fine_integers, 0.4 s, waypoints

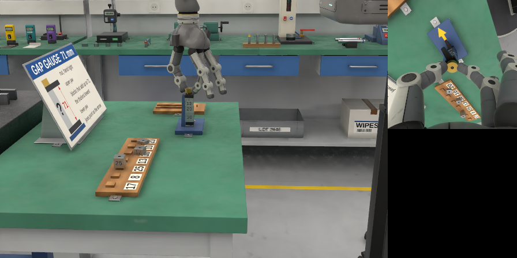R 521 -62 986, 0 0 -100, -81 58 0, 17, tips 0 -22 175, 30 95 176, 0 19 178, -30 95 176. Base. Camera 441 1365 1298, 5 -95 -30, -100 -5 -1
52140,-6154,98596,14387,-27909,-73,1742,0,-2171,17526,3034,9530,17628,0,1901,17755,-3034,9546,17630,0,0,0

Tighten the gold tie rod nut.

51940,-6163,98796,20548,-23720,-10,2539,0,-2608,17577,3034,9520,17635,0,2342,17804,-3034,9624,17555,86,0,-2
